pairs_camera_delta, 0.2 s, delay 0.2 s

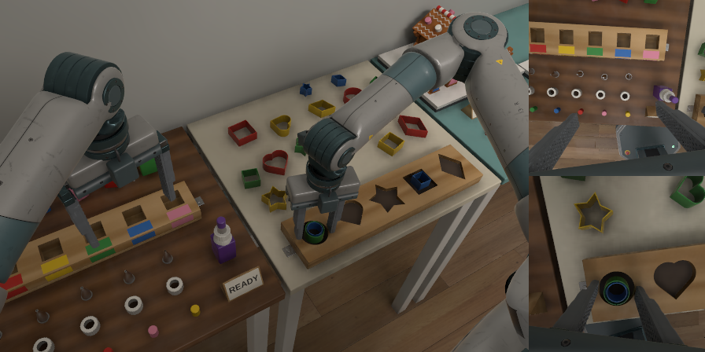R 106 111 970, -1 63 78, 97 -17 15, 61. L -211 61 735, -2 63 77, 76 -50 42, 128. Base. Camera 865, 2 -63 -78

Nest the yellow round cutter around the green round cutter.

R: position x=+24 y=-52 z=+12 rotation rx=+0.0 ry=+0.8 rz=+1.0 | L: position x=+0 y=+0 z=+0 rotation rx=+0.0 ry=+0.0 rz=+0.0 | base forward=+0 left=+0 turn_left=+0.0
